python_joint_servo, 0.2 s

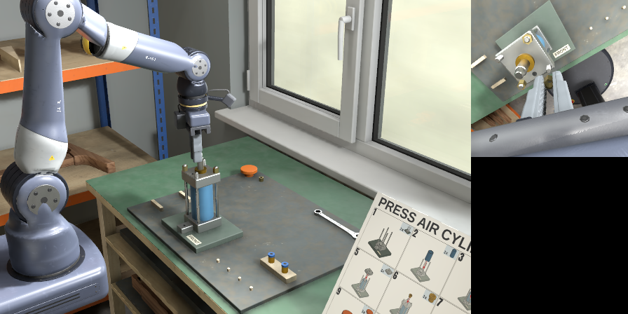R joints 0 18 94 0 67 -164, 446 -2 241, 0 -1 -100, -28 -96 0, 12. Torso joints 471. Base. Camera -233 -1166 826, 52 76 -40, 82 -57 -2
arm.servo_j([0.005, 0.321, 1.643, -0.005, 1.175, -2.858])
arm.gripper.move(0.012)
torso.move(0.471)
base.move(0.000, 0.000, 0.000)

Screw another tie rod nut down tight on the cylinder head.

arm.servo_j([0.002, 0.330, 1.655, 0.005, 1.161, -2.895])
arm.gripper.move(0.000)
